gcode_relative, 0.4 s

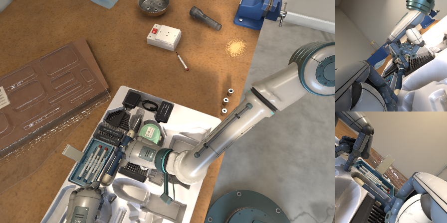R 635 90 77, 42 7 -90, 89 17 43, 0, tips 21 45 80, 17 52 120, 6 37 88, -8 32 78, -20 32 71. L 644 208 77, 22 -40 -89, -39 80 -45, 0, tips 22 -45 80, 17 -51 120, 6 -36 86, -9 -32 78, -20 -32 71. Camera 440 162 738, 25 -36 -90, -84 -54 -2

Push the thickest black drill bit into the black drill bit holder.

T1 G91 G1 X1.0 Y-14.6 Z13.2
T1 M100 (index) -0.1 -1.1 -0.9
T2 G91 G1 X0.1 Y-0.2 Z0.0
T2 M100 (index) 0.5 1.2 -0.5
